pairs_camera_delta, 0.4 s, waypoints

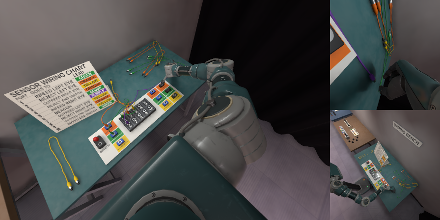R 74 -334 904, 57 -11 81, -62 -71 34, 12, tips 14 28 125, 15 66 126, 6 43 75, -10 40 66, -21 39 60. Base. Head -44 64. Camera 720, 0 -44 -90

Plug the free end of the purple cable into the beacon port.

position x=-7 y=+21 z=+37 rotation rx=+2.9 ry=-3.3 rz=-1.9 grip=-1 thumb thumb_x=+0 thumb_y=+0 thumb_z=+0 index index_x=+0 index_y=+0 index_z=+0 middle middle_x=+0 middle_y=+0 middle_z=+0 ring ring_x=+0 ring_y=+0 ring_z=-1 little little_x=+0 little_y=+0 little_z=+0 | base forward=+0 left=+0 turn_left=+0.0 | head pan=+0.1 tilt=+0.0
